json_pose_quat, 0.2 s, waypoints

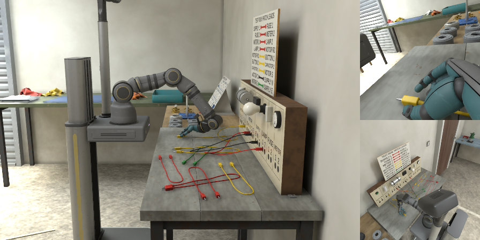R 356 84 18, -85 -5 -53, -6 100 0, 16, tips 13 19 105, 13 58 106, 5 37 62. Base. Camera 367 -1823 499, -1 98 -21, 100 1 0
{"arm": {"position": [0.356, 0.084, 0.018], "rotation": [0.484, 0.026, -0.874, 0.015], "gripper": 0.016, "thumb": [0.013, 0.019, 0.105], "index": [0.013, 0.058, 0.106], "middle": [0.005, 0.037, 0.062]}, "base": [0.000, 0.000, 0.000]}

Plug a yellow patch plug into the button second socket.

{"arm": {"position": [0.351, 0.083, 0.008], "rotation": [0.487, 0.024, -0.873, 0.013], "gripper": 0.003, "thumb": [0.014, 0.030, 0.103], "index": [0.015, 0.046, 0.103], "middle": [0.005, 0.037, 0.060]}}
